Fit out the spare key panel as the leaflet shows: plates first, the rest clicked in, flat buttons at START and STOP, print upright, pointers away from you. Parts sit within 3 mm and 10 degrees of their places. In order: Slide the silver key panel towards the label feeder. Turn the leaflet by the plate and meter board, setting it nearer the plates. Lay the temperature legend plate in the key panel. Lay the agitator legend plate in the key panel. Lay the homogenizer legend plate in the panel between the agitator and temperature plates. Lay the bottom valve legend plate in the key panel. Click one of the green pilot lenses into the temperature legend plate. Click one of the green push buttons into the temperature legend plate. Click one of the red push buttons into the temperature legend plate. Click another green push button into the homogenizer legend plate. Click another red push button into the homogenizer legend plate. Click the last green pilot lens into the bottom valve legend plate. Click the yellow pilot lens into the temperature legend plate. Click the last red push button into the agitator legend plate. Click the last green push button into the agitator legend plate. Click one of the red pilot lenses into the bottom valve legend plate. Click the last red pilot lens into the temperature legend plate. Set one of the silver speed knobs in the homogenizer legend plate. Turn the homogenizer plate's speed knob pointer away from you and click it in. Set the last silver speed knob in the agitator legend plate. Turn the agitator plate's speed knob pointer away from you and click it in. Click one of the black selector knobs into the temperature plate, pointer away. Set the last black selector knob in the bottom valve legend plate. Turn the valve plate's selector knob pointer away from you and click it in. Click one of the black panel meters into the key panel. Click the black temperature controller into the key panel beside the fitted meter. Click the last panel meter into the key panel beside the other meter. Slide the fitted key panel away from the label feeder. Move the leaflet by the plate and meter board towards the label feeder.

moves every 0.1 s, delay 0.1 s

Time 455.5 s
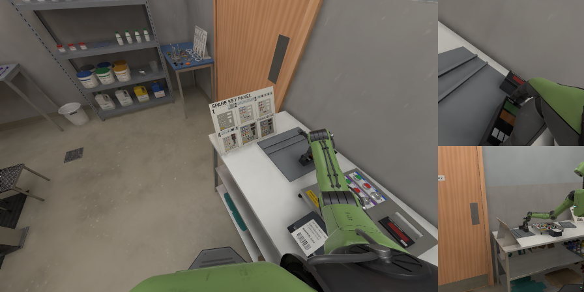C550 R626657367500600500591500542091t515495624i524601625m507601625r490540565e588609283

Rt501523502r500500497
R500500501i499488502m499489500r500500497
R500498501
R500495500500501500500r500500497
R500489500
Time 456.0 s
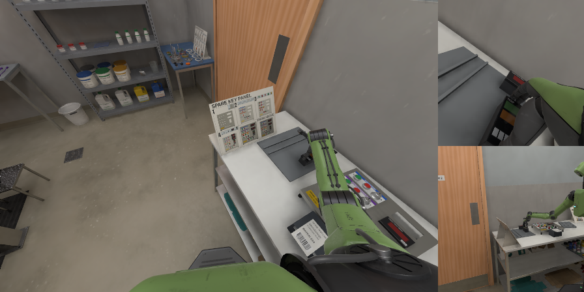C550 R626657367500600500591500542090t515496625i524601625m506601625r490540561e588608283

R498483500500501499500r500501497
R486480501500498499500
R473480501499494500500
R459483501498489500500r500501498
R451485501498485500500
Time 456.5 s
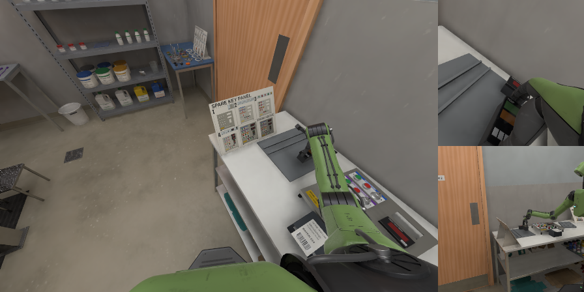C550 R619648367501600499589500546090t515496625i524601625m506601625r490541558e588609283

R448485499498484500500
R448482497499484500500
R449480496500484500500
R450480495500484500500
R449481494500484501500
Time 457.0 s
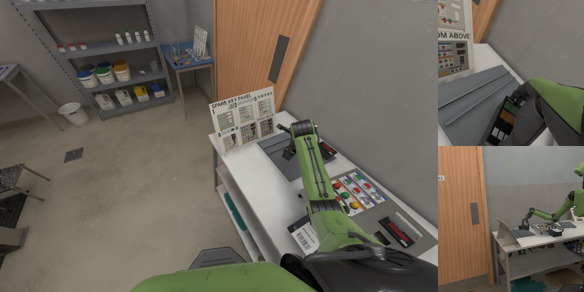C550 R590638366503600498569500572090t515496625i524601625m506601625r490542556e579617280

R449482493500484501500t499522501m500490500r500501499
R453483493500485502500
R457485492500486502500
R464487493501489502500
R472489494501491501500
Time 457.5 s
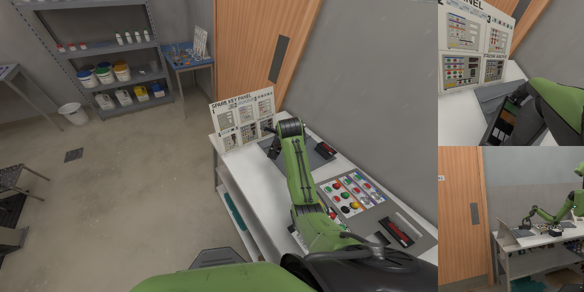C550 R568631362501600499550500587090t514496624i524601625m506601625r490543555e570621280

R484493497500495501500
hold
R499500500
R500500500500500500500t502522502
hold
